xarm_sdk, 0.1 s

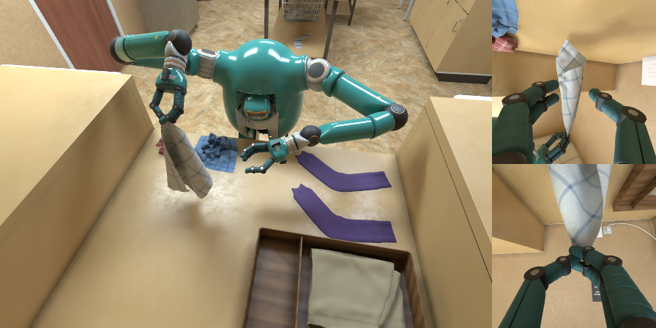R 531 -184 418, 85 0 -53, 0 100 0, 0, tips 0 0 141, 12 1 144, -12 0 143. L 458 30 193, 41 -86 -31, 91 42 2, 45, tips 0 31 146, 12 -31 147, -12 -30 147. Base. Camera 1015 179 878, -62 -17 -77, -21 98 -5
right.set_servo_cartesian([531.1, -183.7, 418.5, -179.7, 57.7, -179.7])
right.set_gripper_position(0)
right.move_thumb(0.0, 0.1, 141.1)
right.move_index(11.5, 0.9, 143.7)
right.move_middle(-11.5, 0.2, 143.4)
left.set_servo_cartesian([458.3, 29.6, 193.4, 176.7, 71.7, 111.8])
left.set_gripper_position(301)
left.move_thumb(0.0, 31.3, 145.8)
left.move_index(11.5, -30.6, 146.9)
left.move_middle(-11.5, -30.3, 146.9)
base.move(0.0, 0.0, 0.0)

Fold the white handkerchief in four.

right.set_servo_cartesian([531.1, -183.6, 418.5, -179.7, 57.7, -179.6])
right.move_thumb(0.0, 13.0, 133.1)
right.move_index(11.5, -9.1, 138.2)
right.move_middle(-11.5, -8.8, 138.4)
left.set_gripper_position(303)
left.move_thumb(0.0, 31.5, 145.8)
left.move_index(11.5, -30.8, 146.9)
left.move_middle(-11.5, -30.5, 146.9)
